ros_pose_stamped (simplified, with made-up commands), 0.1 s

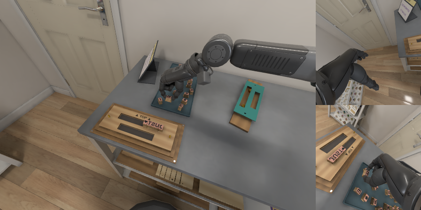R 520 -143 70, 0 0 -100, 50 87 0, 6, tips 15 31 124, 16 61 125, 6 43 71, -10 40 63, -21 39 57. L 385 333 276, 0 0 -100, -100 0 0, 96, tips 15 12 123, 21 -106 124, 4 -106 125, -13 -107 122, -28 -104 102. Base. Head -12 35. Camera 198 -18 405, 64 -17 -75, -20 -98 5
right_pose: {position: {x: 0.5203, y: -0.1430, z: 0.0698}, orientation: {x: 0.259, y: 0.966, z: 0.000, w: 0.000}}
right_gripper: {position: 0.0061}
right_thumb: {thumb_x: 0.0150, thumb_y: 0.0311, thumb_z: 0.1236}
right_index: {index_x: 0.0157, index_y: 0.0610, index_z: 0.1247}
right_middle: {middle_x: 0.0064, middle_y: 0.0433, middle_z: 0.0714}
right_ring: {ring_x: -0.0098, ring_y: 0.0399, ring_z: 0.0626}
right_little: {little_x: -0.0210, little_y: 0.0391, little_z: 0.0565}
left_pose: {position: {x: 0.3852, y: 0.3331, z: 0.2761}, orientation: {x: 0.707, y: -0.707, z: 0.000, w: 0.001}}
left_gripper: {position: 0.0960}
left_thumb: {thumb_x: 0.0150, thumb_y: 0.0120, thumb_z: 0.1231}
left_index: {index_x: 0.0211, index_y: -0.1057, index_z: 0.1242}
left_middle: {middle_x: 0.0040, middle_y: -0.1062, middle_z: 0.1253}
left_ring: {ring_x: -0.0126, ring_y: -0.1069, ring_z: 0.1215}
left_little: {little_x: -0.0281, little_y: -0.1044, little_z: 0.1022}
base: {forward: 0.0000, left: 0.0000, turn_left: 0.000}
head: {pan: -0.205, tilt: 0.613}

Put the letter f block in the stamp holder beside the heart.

right_pose: {position: {x: 0.5070, y: -0.1215, z: 0.0818}, orientation: {x: 0.395, y: 0.919, z: 0.000, w: 0.000}}
right_gripper: {position: 0.0000}
right_thumb: {thumb_x: 0.0167, thumb_y: 0.0438, thumb_z: 0.1200}
right_index: {index_x: 0.0173, index_y: 0.0494, index_z: 0.1213}
right_middle: {middle_x: 0.0064, middle_y: 0.0433, middle_z: 0.0690}
right_ring: {ring_x: -0.0098, ring_y: 0.0399, ring_z: 0.0602}
right_little: {little_x: -0.0201, little_y: 0.0401, little_z: 0.0550}
left_pose: {position: {x: 0.3851, y: 0.3334, z: 0.2763}, orientation: {x: 0.707, y: -0.707, z: 0.000, w: 0.002}}
base: {forward: -0.0002, left: -0.0001, turn_left: 0.000}
head: {pan: -0.202, tilt: 0.611}
